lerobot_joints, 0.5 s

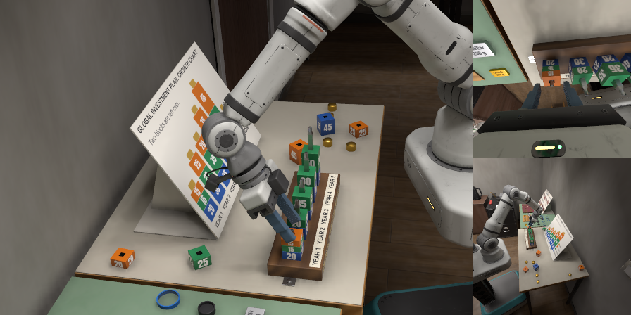R joints -20 37 96 19 72 28, 486 232 99, -48 16 -86, -31 -95 0, 46. Torso joints 454. Base. Camera 594 1162 861, -2 -84 -54, -99 8 -8
{"j1.pos": -20.3, "j2.pos": 37.3, "j3.pos": 96.2, "j4.pos": 19.4, "j5.pos": 71.9, "j6.pos": 28.3, "grip.pos": 42, "t1.pos": 454.3, "forward.pos": 0.0, "left.pos": 0.0, "turn_left.pos": 0.0}

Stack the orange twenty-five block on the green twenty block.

{"j1.pos": -16.2, "j2.pos": 24.5, "j3.pos": 101.3, "j4.pos": 14.5, "j5.pos": 81.2, "j6.pos": 23.5, "grip.pos": 42, "t1.pos": 454.2, "forward.pos": 0.2, "left.pos": 0.0, "turn_left.pos": 0.0}
